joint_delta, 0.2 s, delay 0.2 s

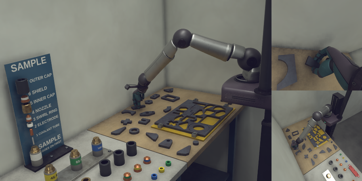R joints -29 70 -21 70 -32 24 88, 702 113 16, 2 -1 -100, 82 -57 2, 22, tips 15 27 124, 24 65 125, 6 64 126, -10 40 66, -21 39 59. Torso joints 787. Base. Camera -361 1495 723, 58 -75 -33, -80 -59 -6

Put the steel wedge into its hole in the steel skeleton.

R505446504553486469466483t504534487i497481494m499482492r500500496l501501496 B500500500
